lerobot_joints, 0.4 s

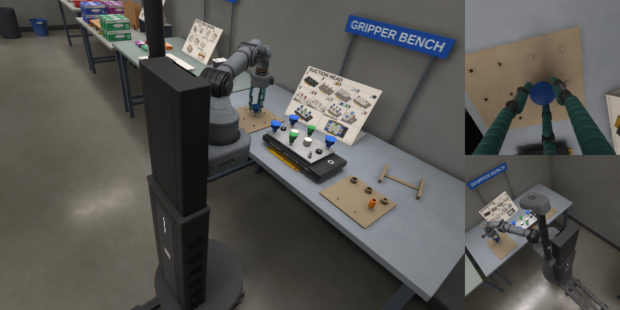R joints -60 33 75 37 -23 81 65, 598 374 53, 0 0 -100, 87 49 1, 49. Torso joints 784. Base. Camera -408 -629 748, 53 61 -59, 79 -60 8
{"j1.pos": -60.2, "j2.pos": 32.9, "j3.pos": 75.0, "j4.pos": 36.6, "j5.pos": -22.9, "j6.pos": 80.6, "j7.pos": 65.1, "grip.pos": 38, "t1.pos": 783.9, "forward.pos": 0.0, "left.pos": 0.0, "turn_left.pos": 0.0}

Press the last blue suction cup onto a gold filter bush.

{"j1.pos": -68.8, "j2.pos": 47.0, "j3.pos": 65.3, "j4.pos": 45.7, "j5.pos": -23.4, "j6.pos": 81.6, "j7.pos": 60.7, "grip.pos": 34, "t1.pos": 785.3, "forward.pos": -0.2, "left.pos": 0.0, "turn_left.pos": 0.0}
